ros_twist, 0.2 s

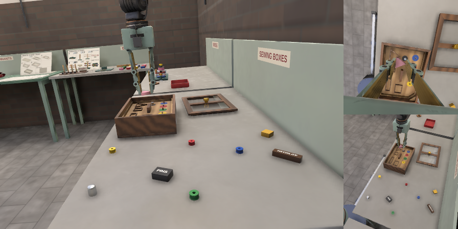R 783 -389 131, -1 -1 -100, 1 -100 1, 36. Base. Camera -211 -519 328, 95 3 -31, 0 -100 -9

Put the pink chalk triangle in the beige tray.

twist: {linear: {x: 0.043, y: 0.091, z: -0.105}, angular: {x: -0.01, y: -0.01, z: -0.06}}
gripper: {position: 0.027}
cmd_vel: {linear: {x: 0.000, y: 0.000}, angular: {z: 0.00}}
